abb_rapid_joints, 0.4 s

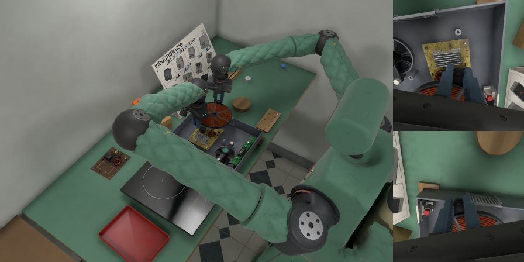R joints 90 52 -91 113 -91 89 125, 716 -231 110, 0 0 -100, -90 -44 0, 18. L joints 115 19 -121 107 -72 63 153, 695 -46 110, 0 0 -100, 97 -24 0, 18. Torso joints 587. Base. Camera 1 787 1289, 42 -51 -75, -76 -64 0
T_ROB_R: MoveAbsJ [89.9,52.2,-91.0,113.3,-91.2,88.9,124.7], vmax, fine, tool0;
T_ROB_R: g_MoveTo 17.7;
T_ROB_L: MoveAbsJ [115.2,19.1,-121.1,107.4,-72.5,62.6,153.5], vmax, fine, tool0;
T_ROB_L: g_MoveTo 17.8;
Set_torso [586.9];
Set_base [0.0,0.0,0.0];

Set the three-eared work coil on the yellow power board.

T_ROB_R: MoveAbsJ [87.3,47.0,-92.1,112.3,-93.7,86.6,129.2], vmax, fine, tool0;
T_ROB_R: g_MoveTo 0.0;
T_ROB_L: MoveAbsJ [113.9,23.4,-124.5,109.9,-76.2,60.6,152.3], vmax, fine, tool0;
T_ROB_L: g_MoveTo 0.0;
Set_base [0.1,0.1,0.0];
